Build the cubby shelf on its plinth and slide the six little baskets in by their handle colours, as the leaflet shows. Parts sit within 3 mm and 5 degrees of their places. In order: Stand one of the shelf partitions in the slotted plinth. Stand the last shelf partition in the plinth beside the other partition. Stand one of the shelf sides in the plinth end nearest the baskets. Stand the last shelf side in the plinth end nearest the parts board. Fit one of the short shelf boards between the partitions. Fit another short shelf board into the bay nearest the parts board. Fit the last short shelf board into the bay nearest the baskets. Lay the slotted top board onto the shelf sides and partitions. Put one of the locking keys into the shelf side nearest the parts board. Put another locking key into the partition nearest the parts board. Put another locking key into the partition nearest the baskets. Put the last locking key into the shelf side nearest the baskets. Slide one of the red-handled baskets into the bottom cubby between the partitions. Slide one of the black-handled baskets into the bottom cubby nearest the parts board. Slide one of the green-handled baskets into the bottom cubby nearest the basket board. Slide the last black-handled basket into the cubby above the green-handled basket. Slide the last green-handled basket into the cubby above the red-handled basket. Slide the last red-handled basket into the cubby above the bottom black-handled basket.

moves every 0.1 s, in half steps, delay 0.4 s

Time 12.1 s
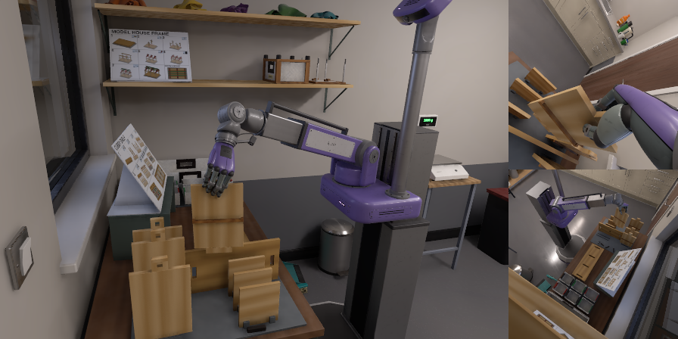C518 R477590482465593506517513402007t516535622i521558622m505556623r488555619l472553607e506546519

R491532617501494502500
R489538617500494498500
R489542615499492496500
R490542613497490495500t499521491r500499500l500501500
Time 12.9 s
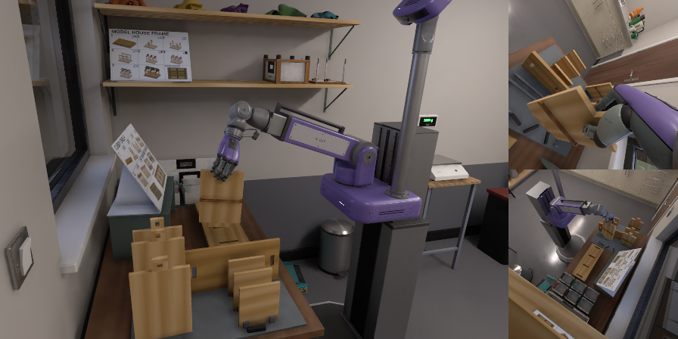C518 R476597529458590510518519403007t516535622i522558622m505556623r488555619l472553607e512553557

R491536615495490497500
R491536615495490497500
R494538614495492497500
R494538612495492497500
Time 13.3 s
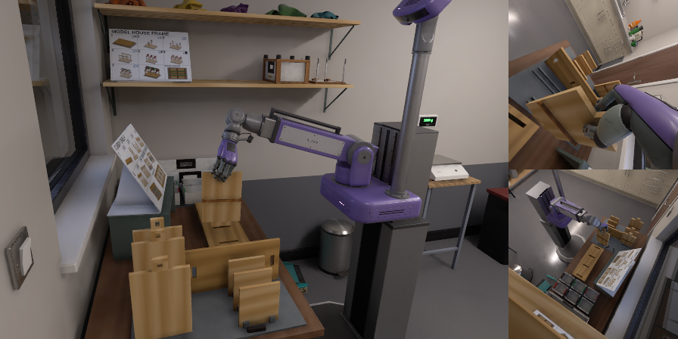C518 R474606552460592503525514404007t516535622i522558622m505556623r488556619l472554607e508561578

R495542610495492497500
R497544594497492497500
R499544568497494497500t498521491r500497499l500499500
R501536537
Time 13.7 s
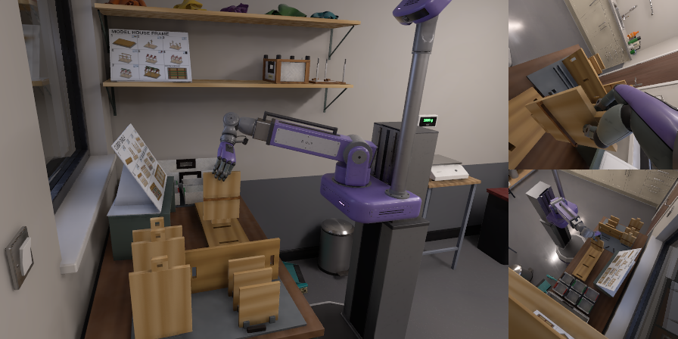C518 R472614575462593496531509405007t516535622i522558622m505556623r488556619l472554607e503568599

R500522515
R501510502
hold
hold
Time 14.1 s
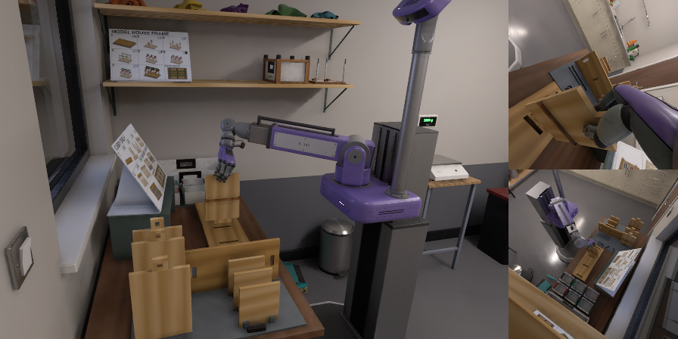C518 R471623594464593490537504407007t516535622i522557622m505556623r488556619l472553607e499576616

hold
hold
hold
R500498500
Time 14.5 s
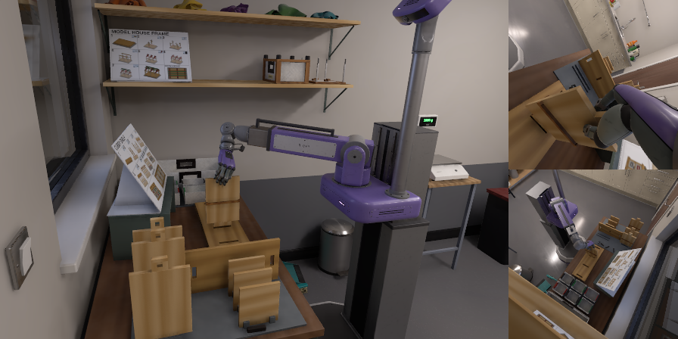C518 R471627596465593490537504407007t516535622i522557622m505556623r487555619l472553607e499579618

hold
hold
R502498499
hold
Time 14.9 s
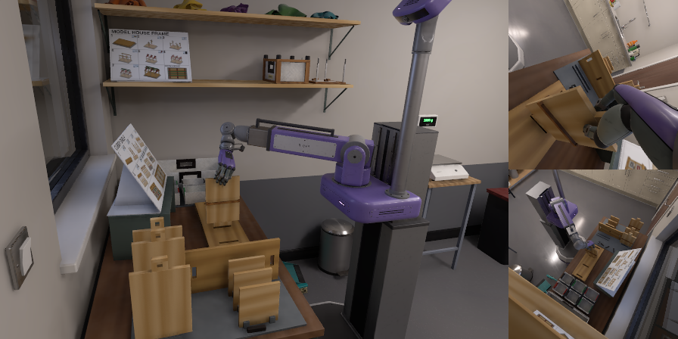C518 R471627596465593490537504407007t516535622i522557622m505556623r487555619l472553607e499579618

hold
R500498502
R500500502
R498502501
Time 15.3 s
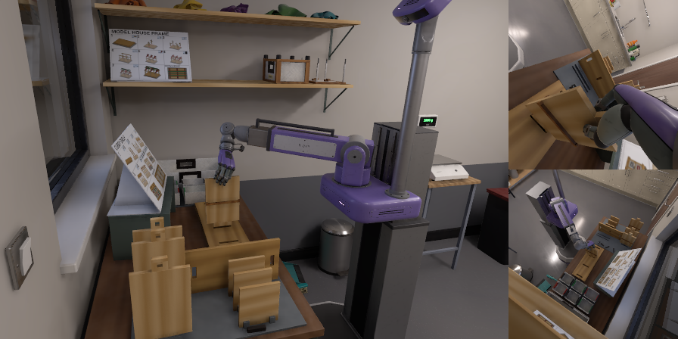C518 R470627595465593490537504407007t516535622i522557622m505556623r487555619l472553607e499579618

R500506502
R500508500
R502508500
R502508500
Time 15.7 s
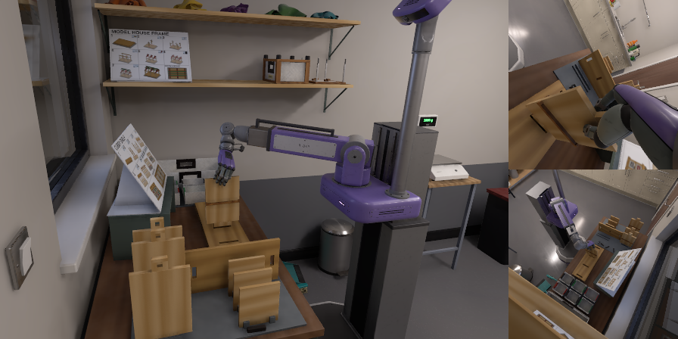C518 R470627595465593490537504407007t516535622i522557622m505556623r487555619l472553607e498579618

R502510500
R502510499t497520491m500491496r501497499l500501500
R502510499
R502510499502502500500
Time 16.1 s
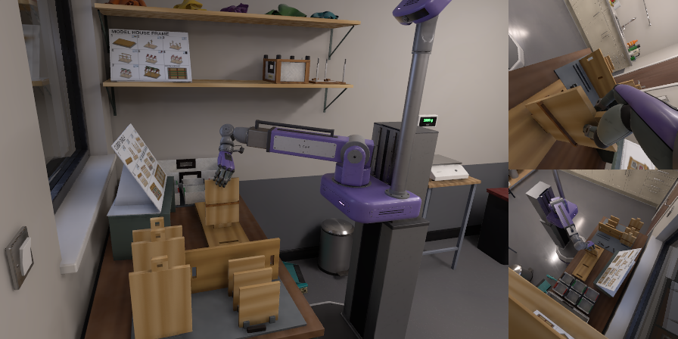C518 R470629595465593490537504407007t515535622i522557622m505556623r487555619l472553607e498581618

R502510499
R502508499
R502504499
hold
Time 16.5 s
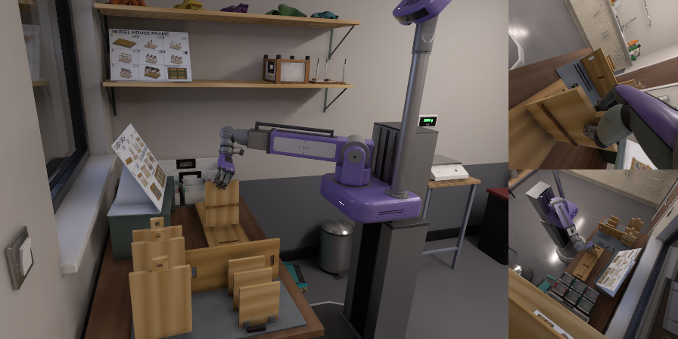C518 R470631595465593490537504407007t515535622i522557622m504556623r488555619l472553607e498583618

hold
hold
R500500500t498514495i499493498m500494498r500498499
Rt499503499i500498500m500499500r500499500
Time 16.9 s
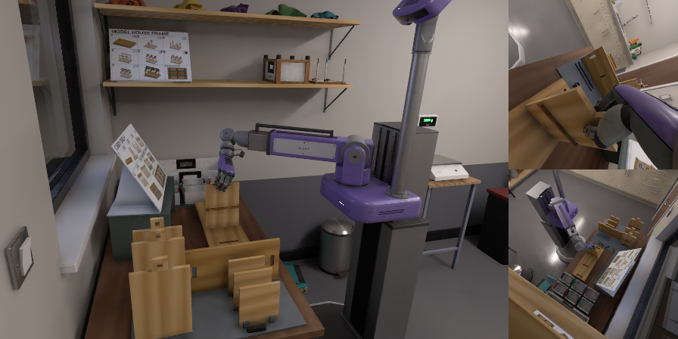C518 R470633595465593491536505407007t515535622i522557622m504556623r488555619l472554607e499584617

Rt500499500i500501500m500501500r500501500
Rl500501500
Rt500500499i500501500m500501500r500502500l500502500
Rt500500499i500501500m500501500l500502500
Rt500497500i501505500m500504500r500504500l500504501
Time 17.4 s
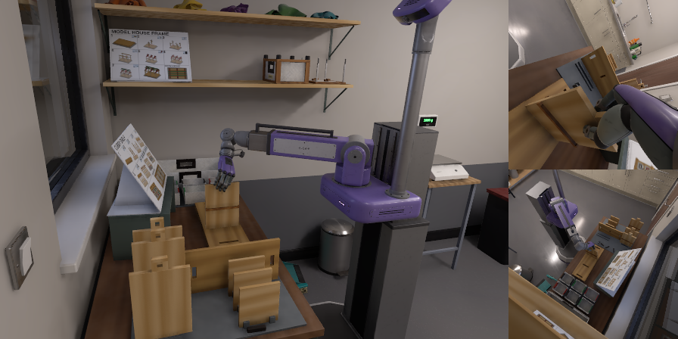C518 R470633595465593491536505407008t515534622i521558622m504557623r488555619l472554607e499584617

R502498500t500492500i500512501m500510500r500508500l499508501
Rt500492500i500512501m500511500r500508500l500510501
Rt500495500r500509500l501512500
Ri499503500r500507500l500509500
Rl501505500
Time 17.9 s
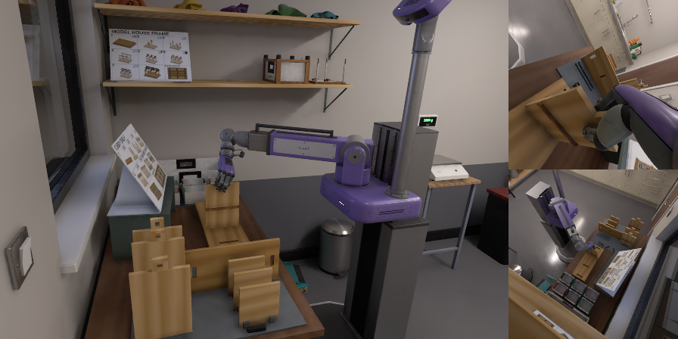C518 R470634595465593491536505407015t515531622i522562622m504560623r488559619l472557608e499584617

Ri500499500l500503500
R502484500i500498500
R502458500
R500432502
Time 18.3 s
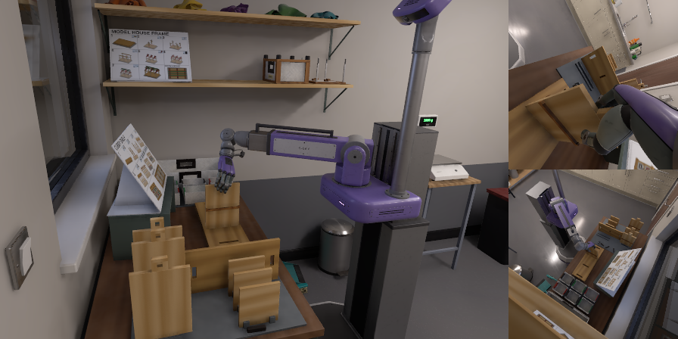C518 R470633595465593491536505407031t515525622i521572623m504570623r488569619l472570608e499584617

R500416502
R498416491500500502500
R493424471
R484446442500500502500
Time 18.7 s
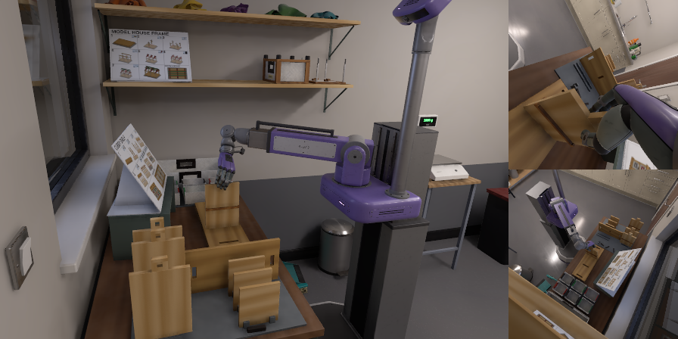C518 R470628595465593491536505407030t515525622i521570623m504570623r488571619l472572608e499581617

R474474415499502504500
R469492397497502505500
R468498391497502505500
R468500391497502505500
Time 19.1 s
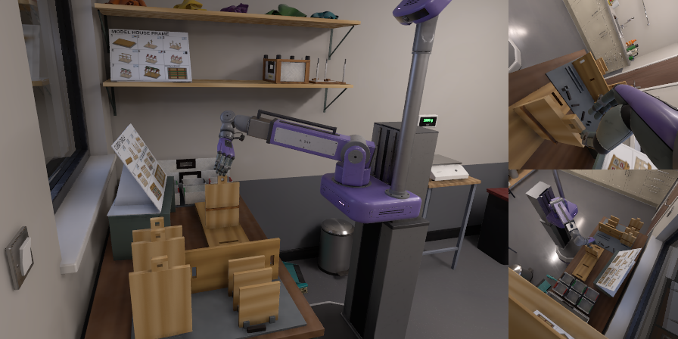C518 R469612591464593492536505407030t515525622i521570623m504570623r488571619l472572608e499568615

R468500391496502507500
R466500390496500507500
R468498391496500507500
R468498393496502507500
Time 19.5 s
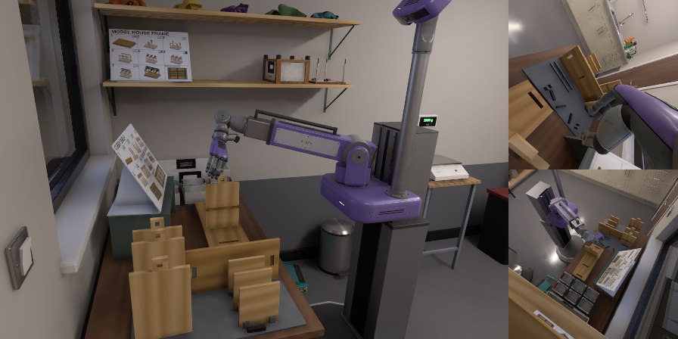C518 R463610571461592491534506406030t515525622i521570623m504570623r488571619l472572608e495565600

R468500393496502509500
R468500393494502509500
R468500391494502507500
R468500393494502507500
